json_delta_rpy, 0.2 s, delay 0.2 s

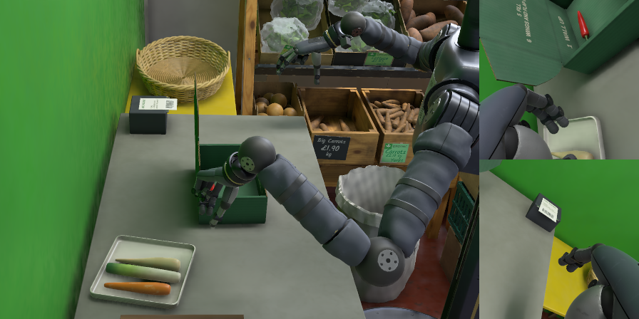R 491 -302 181, 20 4 -98, 96 20 21, 96, tips 15 -12 123, 23 106 124, 6 107 126, -10 40 66, -21 39 60. L 531 401 137, 25 28 -93, -62 78 8, 33, tips 15 -23 124, 24 -70 126, 6 -71 125, -10 -40 66, -21 -39 60. Base. Camera 194 1449 954, 22 -82 -52, -96 -29 5

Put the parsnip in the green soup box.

{"left": {"position": {"x": 31.7, "y": 15.7, "z": -5.4}, "rotation": {"roll": 1.0, "pitch": 3.4, "yaw": -9.2}}}
